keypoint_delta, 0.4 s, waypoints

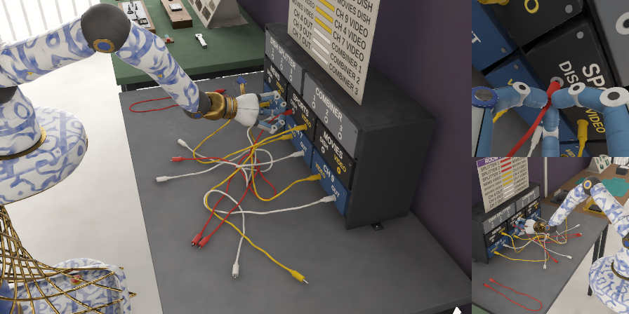R 126 678 1089, 92 28 27, 38 -48 -79, 7, tips 0 -12 133, 9 5 133, -11 6 133. Base. Camera 1628, 0 60 80, 100 1 0

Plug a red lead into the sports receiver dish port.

R500500500504497495498504506t500505498i494497496m506496496 B500500500
